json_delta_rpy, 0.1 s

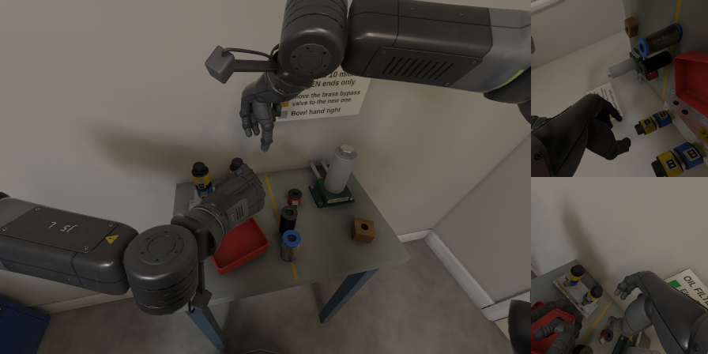R 493 -89 1056, 0 0 -100, 97 25 0, 40, tips 15 19 125, 24 74 125, 6 74 126, -10 40 66, -22 39 59. L 440 -33 989, 95 6 -32, -6 100 0, 20, tips 15 -22 124, 16 -71 126, 6 -44 74, -10 -40 66, -21 -39 60. Base. Head -12 38. Camera 137 -19 1303, 69 -17 -70, -21 -98 3

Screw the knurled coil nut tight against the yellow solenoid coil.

{"right": {"grip": 0.42}, "left": {"position": {"x": -5.4, "y": 0.6, "z": 7.2}}}
